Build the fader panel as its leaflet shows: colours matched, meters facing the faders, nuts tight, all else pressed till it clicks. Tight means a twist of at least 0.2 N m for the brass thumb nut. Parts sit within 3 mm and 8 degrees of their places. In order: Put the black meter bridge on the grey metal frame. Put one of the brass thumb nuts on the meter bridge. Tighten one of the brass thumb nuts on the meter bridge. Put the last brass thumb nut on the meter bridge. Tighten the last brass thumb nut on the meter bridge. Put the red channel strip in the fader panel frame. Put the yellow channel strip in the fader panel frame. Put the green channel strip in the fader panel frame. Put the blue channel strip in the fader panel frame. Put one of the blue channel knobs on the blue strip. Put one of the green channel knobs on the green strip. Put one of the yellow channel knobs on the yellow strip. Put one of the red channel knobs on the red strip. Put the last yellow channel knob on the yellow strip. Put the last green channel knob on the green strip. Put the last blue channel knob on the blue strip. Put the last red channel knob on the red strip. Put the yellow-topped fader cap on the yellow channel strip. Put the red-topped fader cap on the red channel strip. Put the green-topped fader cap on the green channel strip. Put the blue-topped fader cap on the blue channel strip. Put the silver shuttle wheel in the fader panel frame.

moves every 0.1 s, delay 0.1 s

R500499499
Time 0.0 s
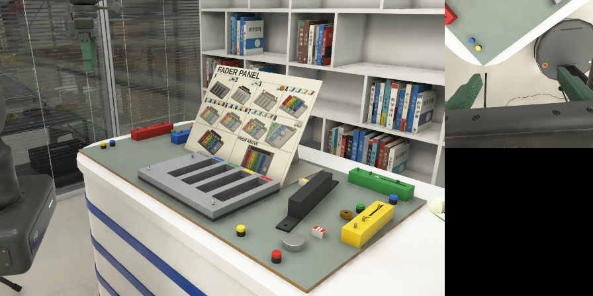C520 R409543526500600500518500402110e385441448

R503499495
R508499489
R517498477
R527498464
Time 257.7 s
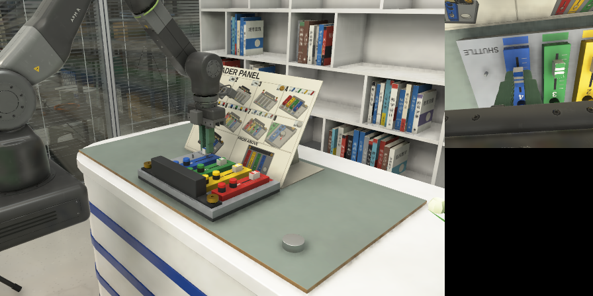C520 R488600510500600500565500424013e441464491

hold
hold
R499500500
hold
hold
R499499500
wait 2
R500500500
R500502500500499500500
R500503500
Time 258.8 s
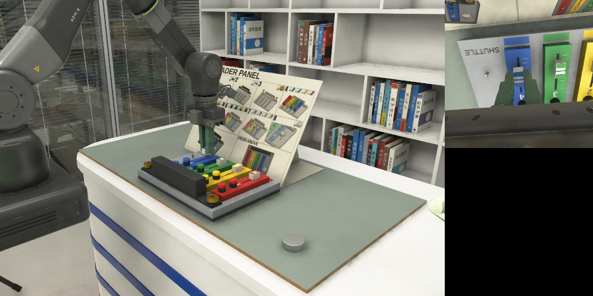C520 R488600511500600500565500424013e441464491

R500504500
R499505500
R499505499
R500507500
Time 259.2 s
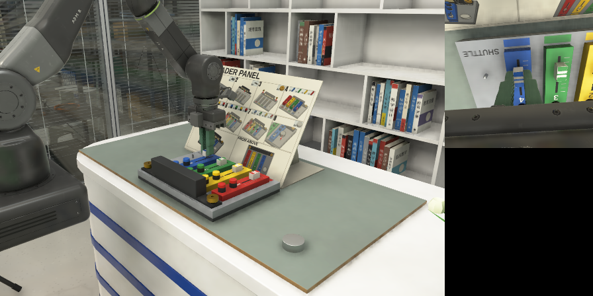C520 R488602511500600500566500425013e442466492

R500506500
R500505500
R500506500
hold
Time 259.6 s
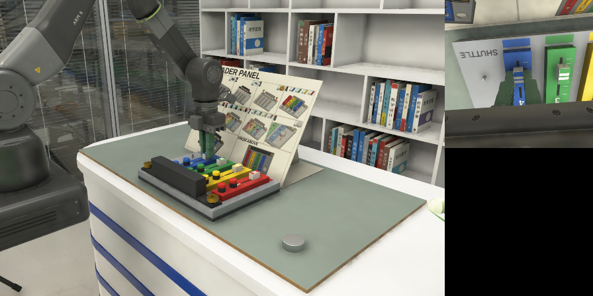C520 R488604511500600500566500425013e443467493

hold
R500503500
R500501500500500500514
R500500500500500500509
hold
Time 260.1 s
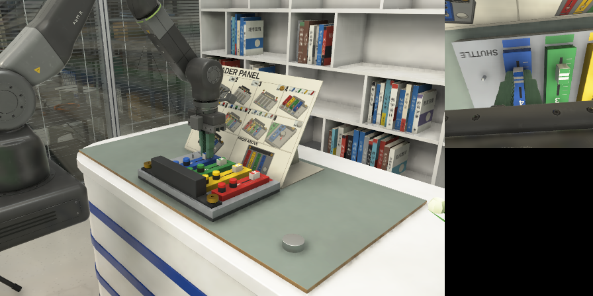C520 R488604511500600500566500425013e443467493

hold
hold
hold
R499497500
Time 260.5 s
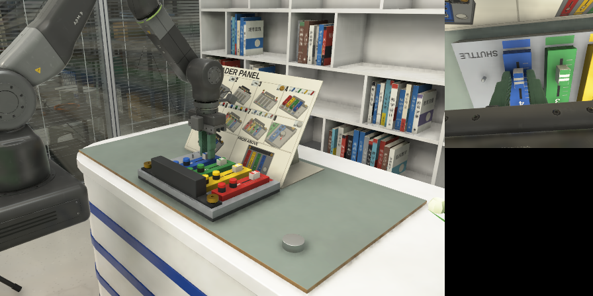C520 R489604511500600500566500425022e443467493

R499491500
R500484498
R504476488500503500500
R510472476500506500500
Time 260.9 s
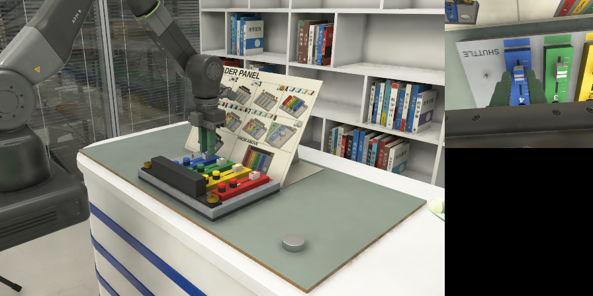C520 R489601511500600500566500425022e441465491

R518481460500510500500
R525494448500513500537
R528501442500514500500
R527501441500514500500
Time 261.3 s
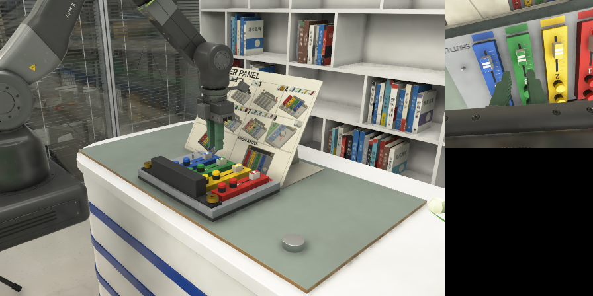C520 R496593495500600500555500416022e443460480

R526501441500514500500
R527501442499514500500
R527501442499514500500
R527501442499514499500
